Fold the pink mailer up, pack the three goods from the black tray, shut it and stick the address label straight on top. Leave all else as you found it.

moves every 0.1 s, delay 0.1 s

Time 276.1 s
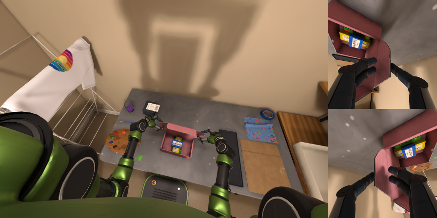C556 R570713334448571548433501426026t500478645i512522646m488521647e553657217 L499713354570570513482499598026t500522645i512479647m488479647e450658246

hold
hold
R500499497
hold
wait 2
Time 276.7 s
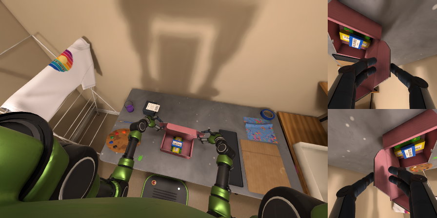C556 R571713334448571548433501426026t500478645i512522646m488521647e553657217 L499713354570570513482499598026t500522645i512479647m488479647e450658246

hold
Rt500505500i500495500m500495500 Lt500495500i500505500m500505500
hold
Rt500505500m500495500 Lt500495500i500505500m500506500
Rt500505500i500495500m500494500 Lt500495500i500505500m500506500
R500499498t500505500i500495500m500495500 Lt500495500i500505500m500506500
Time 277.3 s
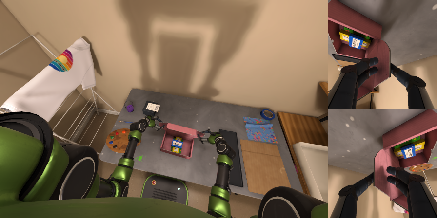C556 R571713334448571548433501426018t500482645i512517646m488517647e553657217 L499713354570570513482499598017t500517645i512484647m488484647e450658246

Rt500505500i500495500m500494500 Lt500495500i500505500m500506500
Rt500505500i500495500m500494500 Lt500495500i500506500m500506500
Rt500500499i500495500m500494500 Lt500499500i500506500m500501500
R499500499t500499500i500495500m500499499 Lt500501500i500506500m500500499
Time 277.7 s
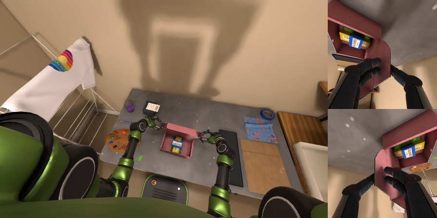C556 R571713333448571548433501426007t500487646i512512647m488511647e553656217 L499713354570570513482499598007t500513646i512489647m488488648e450658246

Ri500495500m500500499 Lt500496498i500502499m500505498
Ri500495500 Lt500488495i500506496m500511496
Rt500506497i500497498m500493498 Lt500482492i500510494m500516494
Rt500513494i500493496m500488496 Lt500481491i500511494m500518492
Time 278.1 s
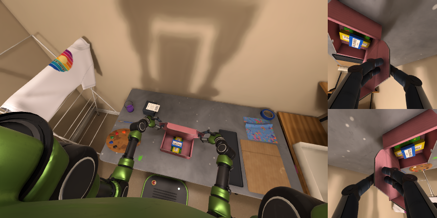C556 R570713333448570548433501426006t500486646i512506647m488510647e553656217 L499713354570570513482499598002t500511645i512495646m488489647e450658246

Rt500519491i500489494m500483493 Lt500483491
Rt500516492 L499499498t500484492
R500499498
R500499497 L499499497
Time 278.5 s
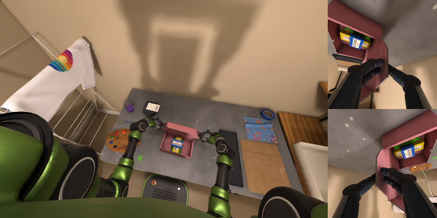C556 R570713333448571548433501425000t500490644i512503645m488508646e553656216 L499713354570570513482499598000t500509644i512496645m488490647e450658246

R499499495t500515493 L498499495
R498499493m500484493 L498500492
R496499491 L498500489
R494499489499504501500 L499500487499497500500
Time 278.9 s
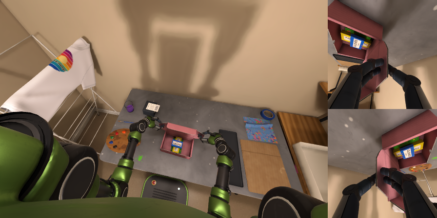C556 R570713332447571548433501425000t500490644i512503645m488508646e552656215 L498713353570570513482499598000t500509644i512496645m488491647e450657244

R491499488498510502500 L501500486497491500500
R489500489497517504500 L503500485495485499500
R487500490496522506500 L506500485494479498500
R486499492497524507500 L508500485494476496500
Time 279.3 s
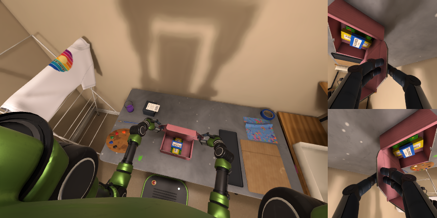C556 R568713329451571551427498432000t500490644i512503645m488506646e551655210 L498713349568571517474502597000t500509644i512496645m488492646e449657239

R485499494497526507500 L510500486494474495500i500511495m500514494
R485499496498526507500i500489494m500488494 L511500488494473495500
R485499498499528508500 L512500489494471494500
R484499499500530509500 L513500490494469493500
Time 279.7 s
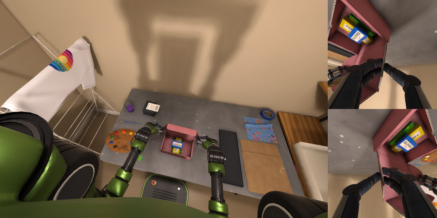C556 R564713327462570560411489456000t500490644i512505645m488504646e554653203 L500713345565570531448510585000t500508644i512495645m488493646e444655234

R483499500501532509500 L514499491495468492500i500513494
R483498502501532509500t500513494i500486493m500489494 L516499492496468491500
R484498504502532508500 L517499494498467492500
R484498505503531506500 L516499496499468493500
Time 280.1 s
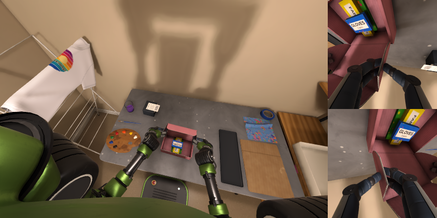C556 R559713326479567571403479490000t500491643i512506645m488504646e563653202 L504713342556568548423521560000t500508644i512494645m488493647e438655235

R486502498508524503500 L511502492506475493500t500486493i500515492
R488507489516514499500 L504507486514486493500
R491512481522506495500 L498512479521494492500
R491514477526501494500 L495515476525499492500
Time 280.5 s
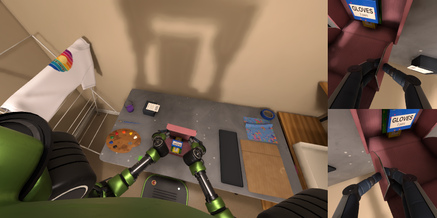C556 R555714326498561579405475518000t500491643i512506646m488505646e569654206 L507714340543561567410525535000t500508644i512494646m488493647e436656240

R491517478526499493500 L495518476526500492500
R492519480527499493500t500512495i500485492 L496520479527501492500
R493521483527499493500 L496522481526501492500
R493522484527499493500 L497523483526501492500
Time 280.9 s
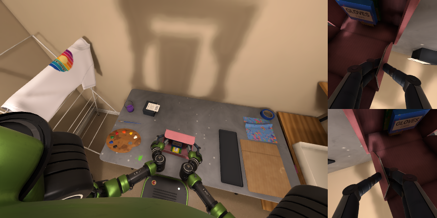C556 R554719320504535594403478512000t500491643i512506646m488505646e576653208 L505719334545535582411522540000t500508643i512494646m488493647e431655242

R494523486526499493500 L498523485526501492500
R494523489524499493500 L499523488525501493500t500487494m500513493
R495518492520498495500 L500519490520502494500
R496511495513498497500 L501511494513501496500
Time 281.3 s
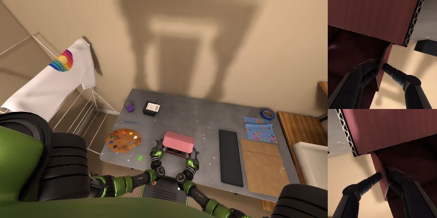C556 R553725315506509599402483507000t500491643i512505645m488505646e572656219 L504725329547509588413517546000t500508643i512494646m488493647e439657249

L501504497506501498500
hold
Rt500511496i500484491m500488493
Li500516491
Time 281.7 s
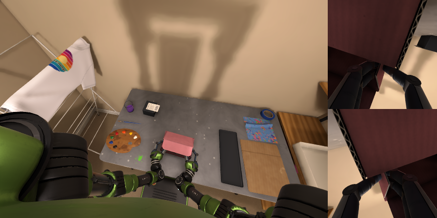C556 R552729313504494600401486504000t500491643i512506645m488505646e566657225 L503729327548494587414514549000t500508644i512494646m488493647e447658252

Rt500509497i500487493m500490495
Rt500504499i500495498m500496499
R498499500500500500500t500499500i500501500m500501500
Rt500498500i500502500m500502500
Rt500497500i500503500m500503500
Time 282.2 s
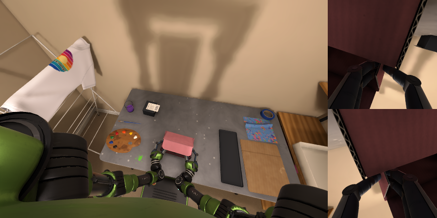C556 R552729313504494600401486504000t500490644i512506646m488506647e566658226 L504729327548494587414514549000t500508644i512494645m488493646e447658253

Rt500497500i500504500m500504500
Rt500488500i500514500m500515500 Lt500487495i500516491
Rt500483501i500515501m500516500
Rt500483501
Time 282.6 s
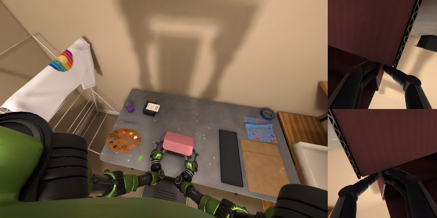C556 R551729313505494600401486504018t500480644i512515646m488515646e566658226 L504729327548494587414514549000t500508644i512495645m488493647e447658253

Rt500488500
R500500500t500493500i500503500
Rt500499500
R500500498t500506501
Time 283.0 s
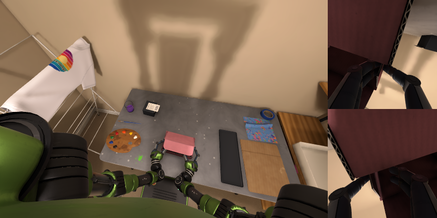C556 R551729313504494600401486504042t500465645i512524647m488524646e566658226 L504729327548494587414514549000t500508644i512495645m488492647e448658253

R500500491t500509500
R499501481t500509500
R499501469t500508500
R500500462t500507500
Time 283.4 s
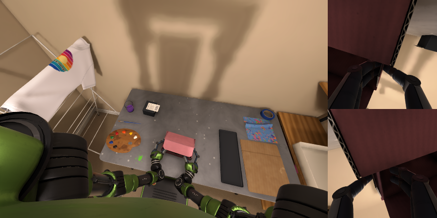C556 R551729309505494600401486504036t500471646i512524647m488524646e567657225 L504729327549494587414514549000t500508644i512495645m488492647e448658253

R515489460502501506500
R533475464504502512500
R537464473503503514500t500499500
R527460485499504511500t500497500
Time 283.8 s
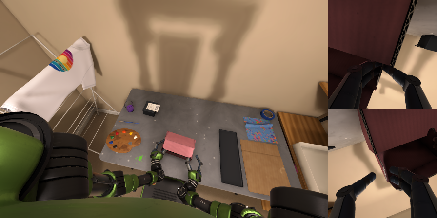C556 R557724297507492599403478505030t500477646i512524647m488524646e579656223 L504729327549494587414514549000t500508644i512495645m488492647e448658253

R506460499491504506500
R489461511484504500500
R475464523476503496500 Lt500488495m500515492
R468467531471502493500
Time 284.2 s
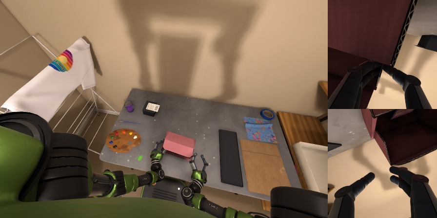C556 R559712297512505599405473513033t500474646i512524647m488524646e594649215 L504729327549494587414513549000t500508644i512495645m488492647e447658253

R470473535467500493500
R475480535465499494500
R483486535464498497500
R488491535464497502500
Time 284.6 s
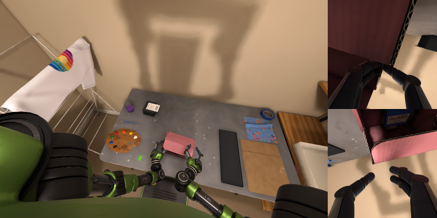C556 R550704308514541590403487521033t500474646i512524647m488524646e588650208 L504729327549494587414514549000t500508644i512496645m488492647e448658253

R492495534466496509500
R494500532469495516500
R493504529474496523500
R491507526479498528500
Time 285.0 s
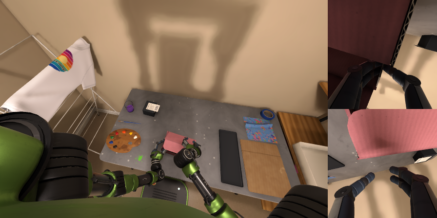C556 R547704319503574567404484523033t500474646i512524647m488524646e573654210 L504729327549494587414514549000t500508644i512496645m488492647e448658253

R488509522484501532500
R486511519488504534500
R483512516490505535500
R481515516491504535500
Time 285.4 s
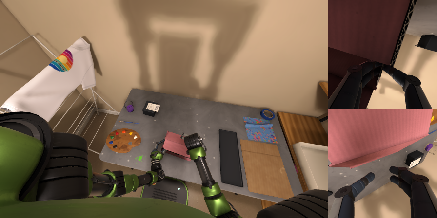C556 R542707326474581552416454530033t500474646i512524647m488524646e563657218 L504729327549494587414514549000t500508644i512496645m488492647e448658253

R479520519491496531500
R479526523492487526500
R487524522495477516500
R497520517498471506500
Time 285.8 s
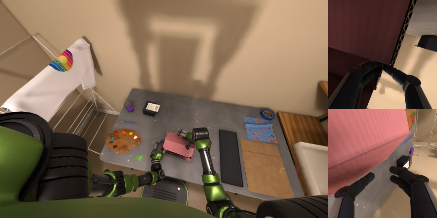C556 R534714333444572541435431531033t500474646i512524647m488524646e560658228 L504729327549494587414514549000t500508644i512496645m488492647e448658253

R502514507501477500500
R501512497
R498509492500495499500
R497507491
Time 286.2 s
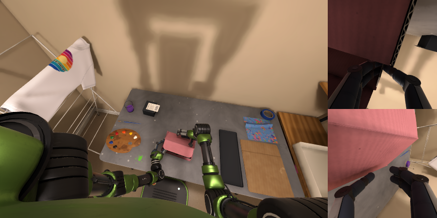C556 R534720335434570527431429515033t500474646i512524647m488524646e559658237 L504729326549494587414514549000t500508644i512496645m488492647e447658252

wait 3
Lt500490497i500512494m500513494
Lt500496499i500505498m500505498
Lt500501500i500499500m500499500
Lt500502500i500498500m500498500
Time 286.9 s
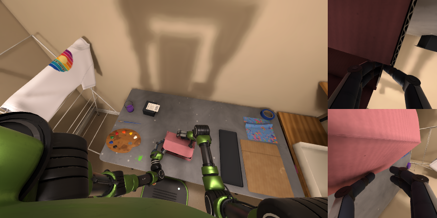C556 R534721334434571526430430514032t500475645i512524647m488524646e559658236 L504729327549494587414514549000t500510645i512494645m488490647e447658253

Lt500503500i500497500m500497500
Lt500504500i500496500m500496500
Lt500511500i500489501m500490500
Rt500498500 Lt500509500i500489501
Lm500494499
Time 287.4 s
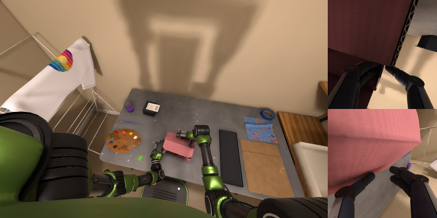C556 R534721334434571526430430515032t500475645i512524647m488524646e559658236 L504729327549494587414514549015t500517645i512487646m488484647e448658252

Lt500502501i500495501
Rt500498501
R500500499
L500500498
L496500491
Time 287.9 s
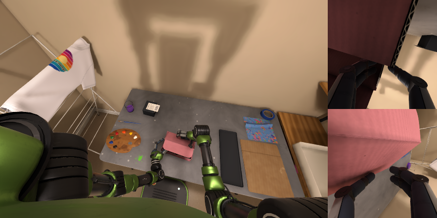C556 R534721334434571526430430515032t500475645i512524647m488524646e559658236 L504729327549494587414514549024t500521646i512481647m488480646e448658252

L491501483
Rt500497501 L484501473
L482501466499501500500
L487496456494508502500
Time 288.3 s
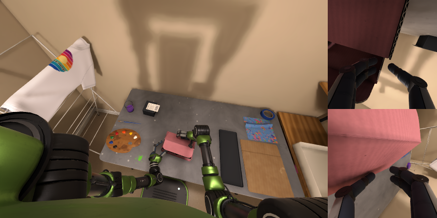C556 R534721334434571526430430515032t500475646i512524647m488524646e559658236 L501729321548494587414514549024t500521646i512481647m488480646e445658252

L496489448488516505500
L509476448483520509500
Rt500496500 L522464453480520511500
L534458464479515512500
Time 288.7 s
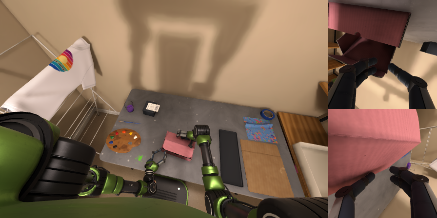C556 R534721334434571526430430515032t500475646i512524647m488524646e560658236 L501725304562509578421516560024t500521646i512481647m488480646e426654257

L542458475479510512500
L549465492481504512500
Rt500497501 L553474509483501511500
L544483516488500508500
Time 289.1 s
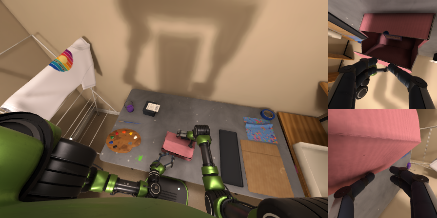C556 R534721334434571526430430515033t500474645i512524647m488524646e560658236 L515713297566536566425521563024t500521646i512481647m488480646e415650260

L526491512494500505500
hold
hold
hold
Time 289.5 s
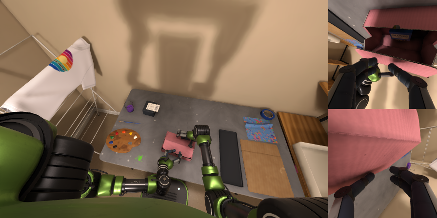C556 R534721334434571526430430515033t500474645i512524647m488524646e559658236 L523710301563546563424521561024t500521646i512481647m488480646e420653253

L499500499
R501500497500501500500t500498501 L500503499
R505499493500503500500 L502512498500503500500
R507499490500505500500 L504522498500505500500
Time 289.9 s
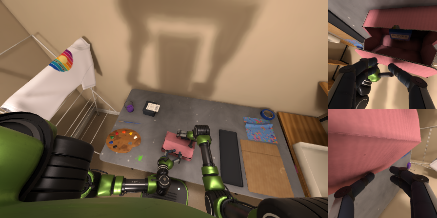C556 R534721333434571526430430515033t500474646i512524647m488524646e560658236 L524711301563545563424521561024t500521646i512481647m488480646e421653253

R506501490 L504529499
R502502492 L503531501
R500503494t500499500 L504529506
R499503495 L504525510
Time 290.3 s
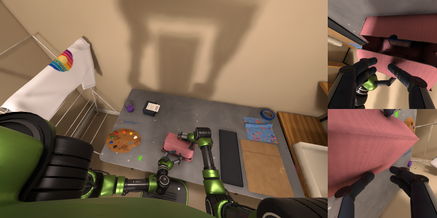C556 R536721331436571529431430518034t500473646i512524647m488524646e560658233 L525720301566545560427521565023t500521646i512481647m488480646e423653253

R499503496 L505519512t500501500
R499503496 L504513511
L503508507
Rt500500499 Lt500503501
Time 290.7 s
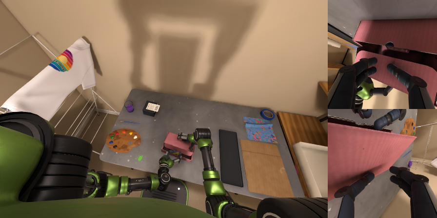C556 R535722330436571529431430518033t500474646i512524647m488524646e560658232 L526726305566545560427521565021t500518645i512481647m488480646e428655252

R499501498 Lt500504501
Rt500499500 Lt500505501
hold
Lt500506501
R500501496500501501500 L501501500t500506502
R501503492 L502502498500501500500
